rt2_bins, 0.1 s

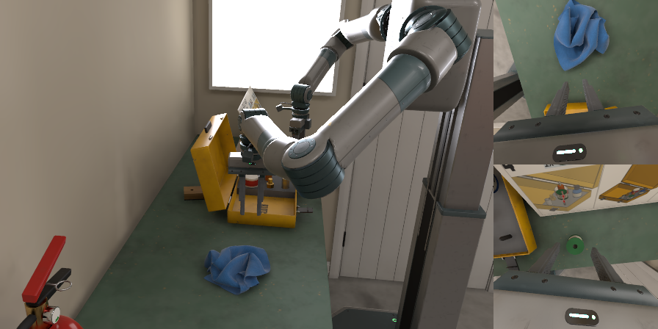R 358 -423 63, -1 0 -100, -26 -97 0, 79. L 485 191 126, 0 0 -100, 100 9 0, 35. Base. Camera 380 1325 738, 10 -92 -38, -99 -12 3

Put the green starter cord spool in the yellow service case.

0 129 128 121 128 128 128 126 128 128 128 128 128 128 186 128 128 128
